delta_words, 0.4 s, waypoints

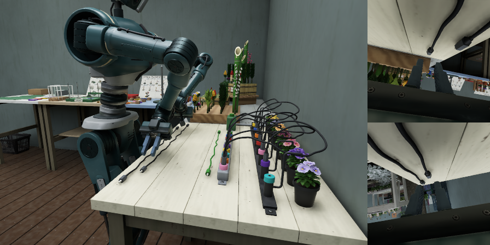R -122 271 735, -21 58 -79, 97 1 -25, 23. L 12 268 1257, 19 58 79, -97 0 24, 23. Base. Camera 322, 0 22 97, 100 0 0

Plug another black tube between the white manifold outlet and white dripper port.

R left 10 down 34 near 39 tipaway 0 L right 10 down 38 away 41 cw 1
